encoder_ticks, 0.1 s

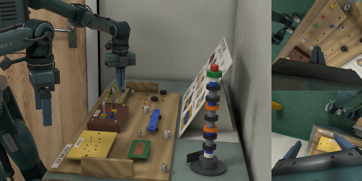R joints 32 71 -41 136 74 -96 27, 301 -278 177, -1 0 -100, -49 87 1, 110. L joints 46 56 -62 109 65 -88 -13, 408 264 96, 1 0 -100, 88 48 0, 2. Torso joints 450. Base. Camera 668 -1205 557, -13 94 -31, 99 14 1
2418,2857,1576,3598,2891,950,2357,110,2576,2681,1341,3292,2787,1046,1898,2,450,0,0,2048

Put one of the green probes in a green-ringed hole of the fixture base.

2418,2856,1576,3598,2891,950,2357,110,2618,2604,1333,3277,2784,990,1911,0,450,0,0,2048
